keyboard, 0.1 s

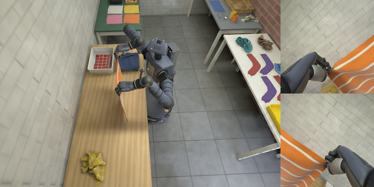R -187 874 883, -49 87 -12, -84 -50 -20, 0, tips 16 49 121, 22 57 125, 4 53 124, -13 51 122, -28 53 109. L -148 875 568, -49 87 -2, 87 49 4, 0, tips 15 -46 122, 22 -58 126, 4 -53 124, -12 -50 122, -27 -52 110. Base. Camera 1423, -1 85 53, 100 1 0

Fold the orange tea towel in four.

R> d3 w8 e1 L> r1 w7 e1
